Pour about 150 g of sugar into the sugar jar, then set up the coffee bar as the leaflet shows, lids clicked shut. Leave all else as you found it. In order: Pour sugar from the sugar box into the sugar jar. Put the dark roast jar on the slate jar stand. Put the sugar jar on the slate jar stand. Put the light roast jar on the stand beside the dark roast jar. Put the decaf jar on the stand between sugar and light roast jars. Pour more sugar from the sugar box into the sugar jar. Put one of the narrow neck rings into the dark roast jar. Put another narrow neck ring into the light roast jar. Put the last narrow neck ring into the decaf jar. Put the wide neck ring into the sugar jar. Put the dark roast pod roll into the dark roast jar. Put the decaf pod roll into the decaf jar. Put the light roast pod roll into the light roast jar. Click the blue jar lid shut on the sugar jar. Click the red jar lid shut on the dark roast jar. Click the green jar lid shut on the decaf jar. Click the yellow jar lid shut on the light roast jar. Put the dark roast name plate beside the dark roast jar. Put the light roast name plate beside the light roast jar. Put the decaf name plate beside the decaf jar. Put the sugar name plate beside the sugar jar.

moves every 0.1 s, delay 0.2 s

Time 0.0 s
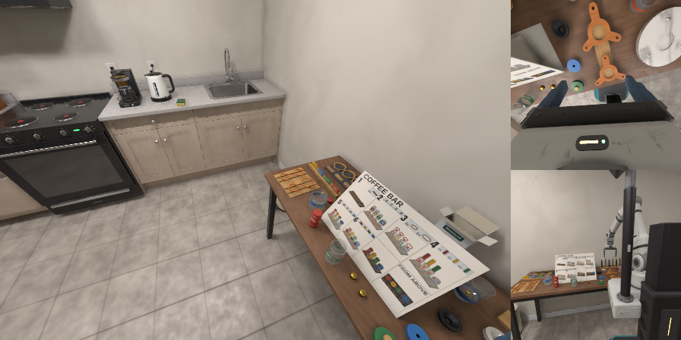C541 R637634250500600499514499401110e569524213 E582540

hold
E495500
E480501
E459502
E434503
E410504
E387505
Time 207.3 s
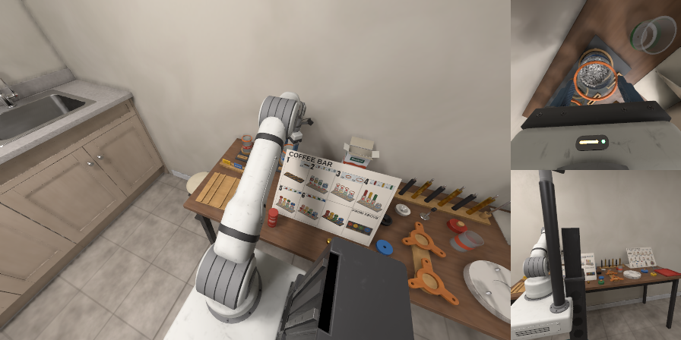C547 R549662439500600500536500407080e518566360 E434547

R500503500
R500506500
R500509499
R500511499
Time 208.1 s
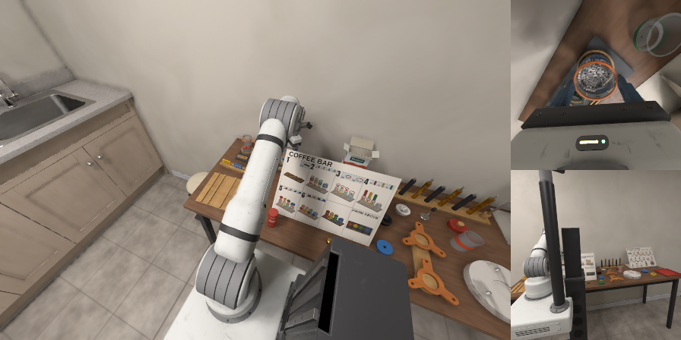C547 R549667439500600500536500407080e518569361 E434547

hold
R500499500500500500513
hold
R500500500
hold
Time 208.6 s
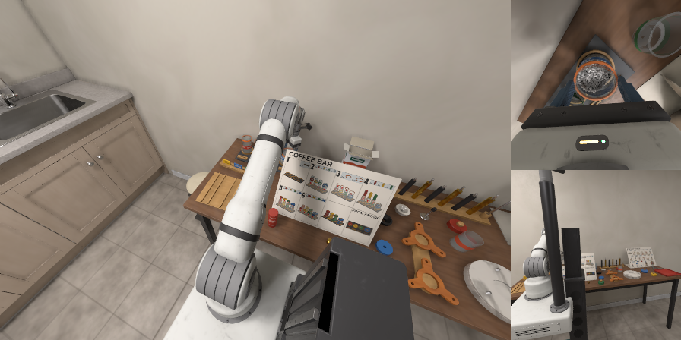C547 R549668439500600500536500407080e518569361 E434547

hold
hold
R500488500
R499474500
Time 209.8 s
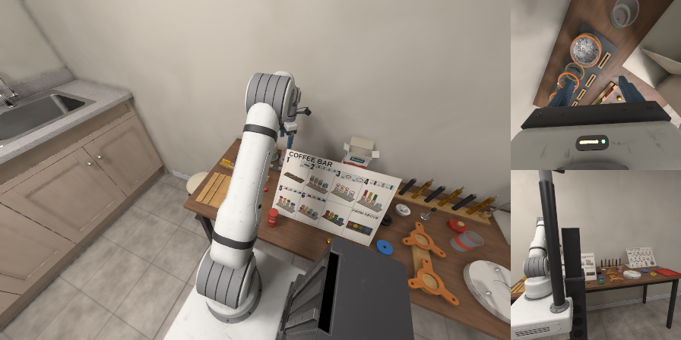C547 R540642430503600501525500403085e510548349 E434547

R464499462500515498500
R465500461500515497500
R468501458499515497500
R471502456499516497500
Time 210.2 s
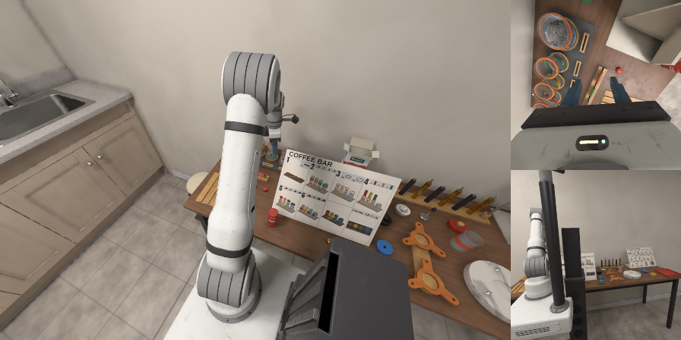C547 R524640414508600499503499400053e500536337 E434547

R476503454499517497500
R481504452499517497500
R488506450498518497500
R494508450498518497500
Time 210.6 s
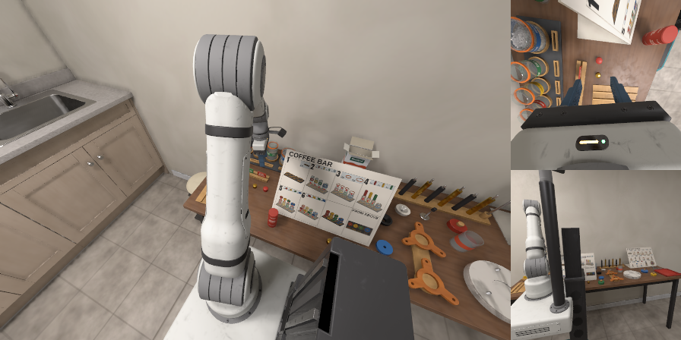C547 R511641393513599496476499403053e493527324 E434547

R500509450498517497500
R506510449498517497500
R513511450498517496500
R517511452498516497500
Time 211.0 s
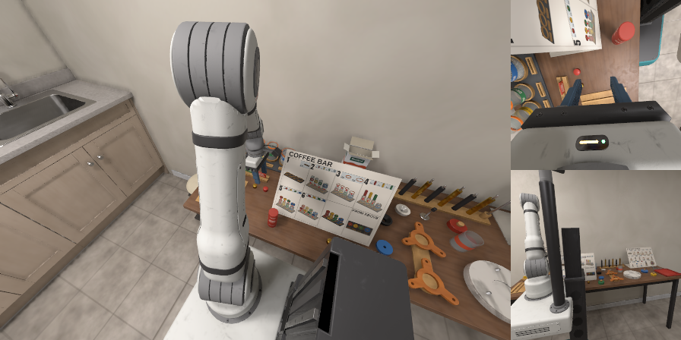C547 R509645371516598490452499412053e491522313 E434547

R518511458498514497500
R518510464498512498500
R514507474498509498500
R510505482499506499500
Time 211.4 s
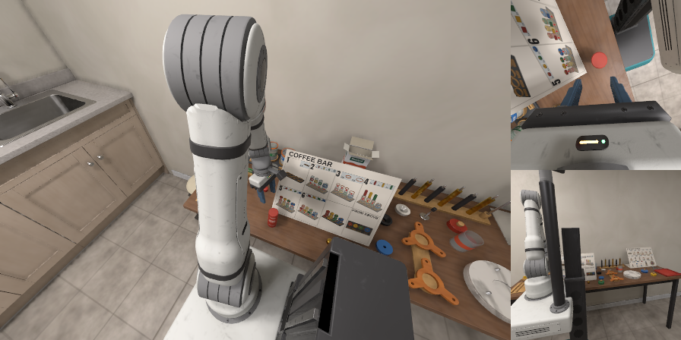C547 R515649353518597485435500424053e492520306 E434547

R505502491
hold
R500500500499500499500
hold
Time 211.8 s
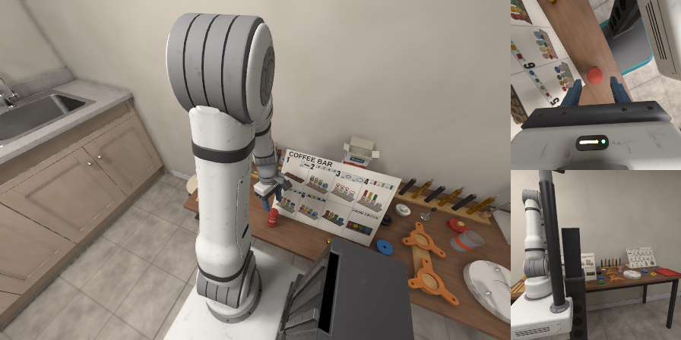C547 R520652345518597482428500431053e494520304 E434547

hold
R502510500
R504521500
R503525501
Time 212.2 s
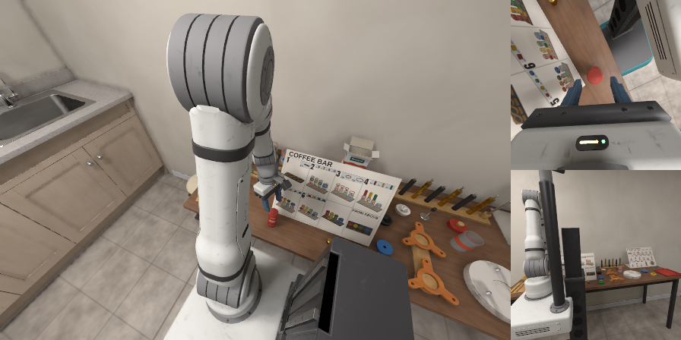C547 R520652345518597481428500431053e494520305 E434547

R502523500
R500520499
R500517500
R500510501
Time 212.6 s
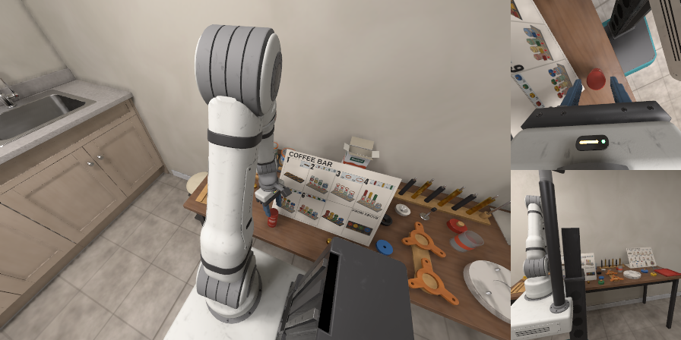C547 R521661345518596481428500431053e497523315 E434547

hold
hold
R500499500500500500460
R500500500500500501460
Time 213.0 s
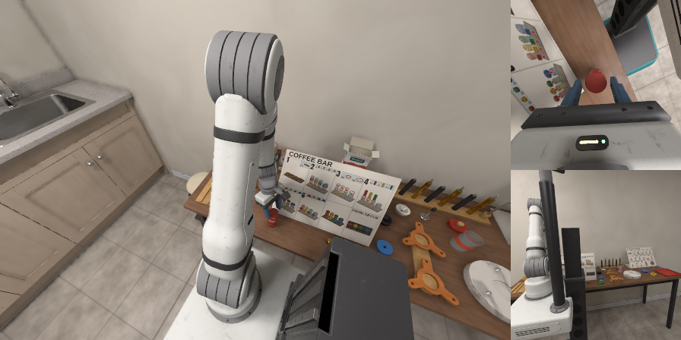C547 R521666345518596481428500431053e499526320 E434547

R500500500500500500460
R500500500500500500500
hold
hold
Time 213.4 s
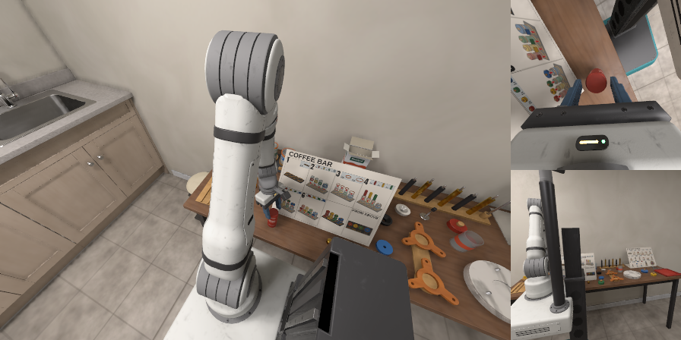C547 R521666345518597481428500431053e499526319 E434547

hold
R500499500500500500460
R500499500500500500460
R500500499500500500490
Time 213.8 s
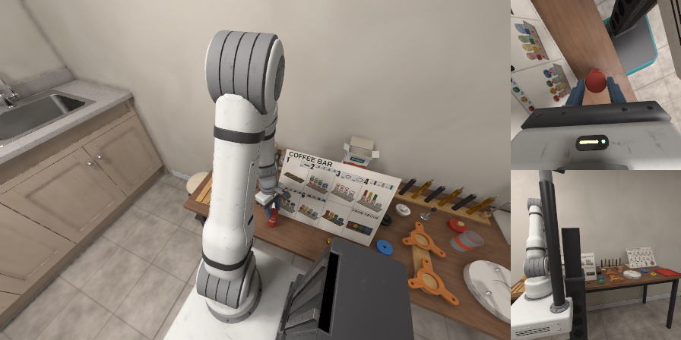C547 R521666345518597481428500431039e499526319 E434547

R500500500500500500490
R500500500500500500490
hold
hold
hold
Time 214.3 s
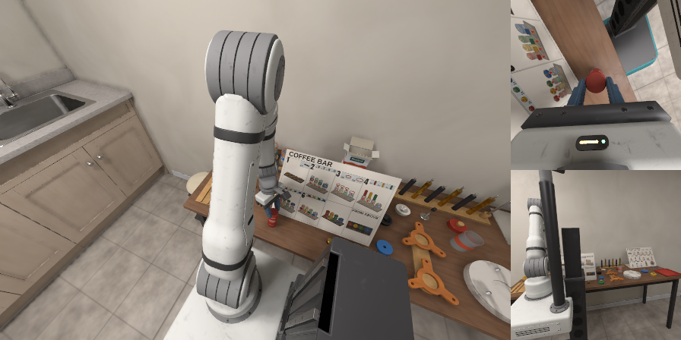C547 R521666345518597481428500431038e499525319 E434547

hold
R500487500
R500473501
R499460502500499500500
R499453506500498500500
R497451515500495500500
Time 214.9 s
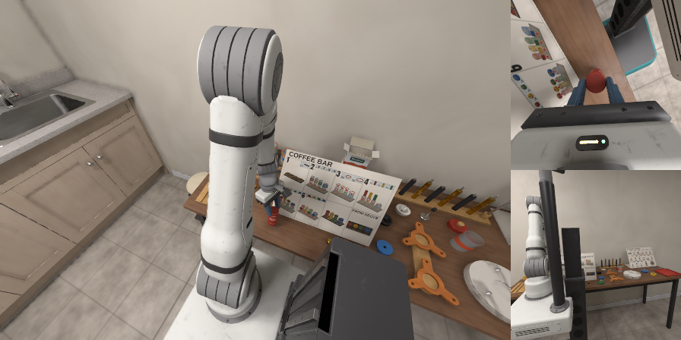C547 R521661345518597481428500431038e497523314 E434547

R494455526500491500500
R491466538500487499500
R489476546500485500500
R488486550500483500500
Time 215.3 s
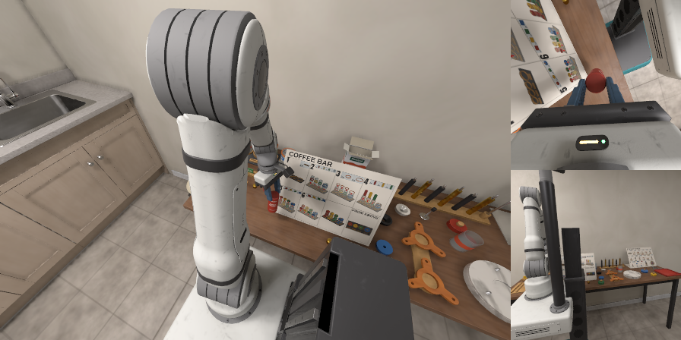C547 R519640351519597483434500425038e491518299 E434547

R487492553500482500500
R487496554500481500500
R487497554500481500500
R487496553501482500500
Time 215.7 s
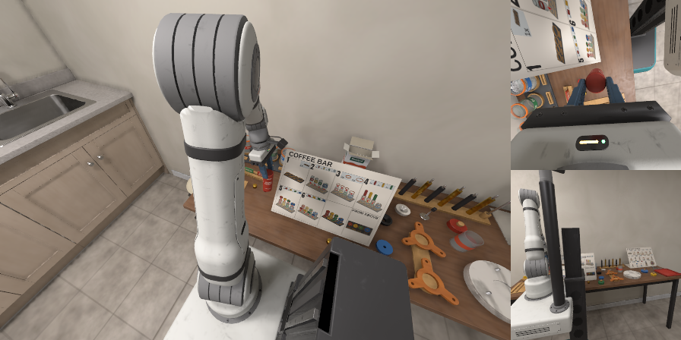C547 R514633372523597488454500411038e490520307 E434547

R486496553501482500500
R486496553501481500500
R487497554501481500500
R486497554501482500500
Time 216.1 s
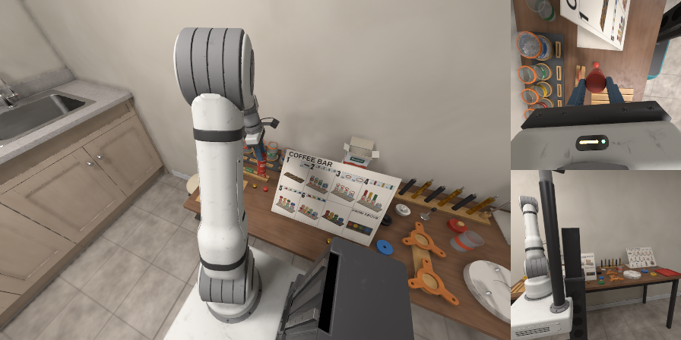C547 R509631392525597493476500403038e489525321 E434547

R486496554500482500500
R486496554500481500500
R487496553501481500500
R487496553501482500500
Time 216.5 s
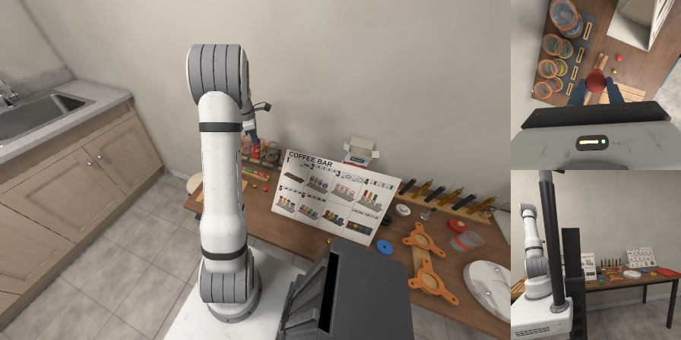C547 R502629418526597501507499400038e486533334 E434547

R486496554501482500500
R486497554501482500500
R487497552501482500500
R488499547501483500500
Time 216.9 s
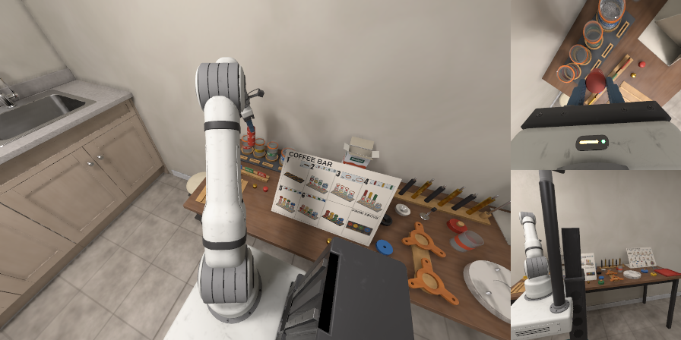C547 R496628442524597508534499406038e484544348 E434547

R489502540501486500500
R493508527501491500500
R497513513501495500500
R500509504
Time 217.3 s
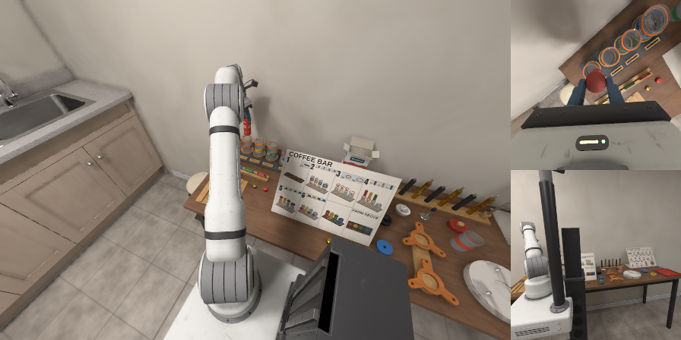C547 R491627462521597514556500417038e482560361 E434547

R500503500
R500500499
hold
hold
